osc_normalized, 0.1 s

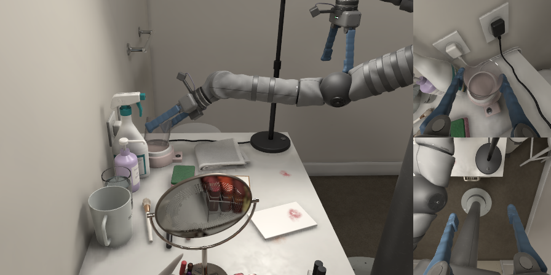R 340 0 303, 0 0 -100, 45 -89 0, 124. L 867 206 109, 79 17 -59, -13 -89 -43, 83. Camera 431 1202 637, 24 -85 -47, -96 -27 0

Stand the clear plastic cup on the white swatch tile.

[0.000, 0.000, 0.000, 0.000, 0.000, 0.000, -1.00, -0.003, 0.012, 0.051, -0.043, 0.006, 0.002, -0.07]
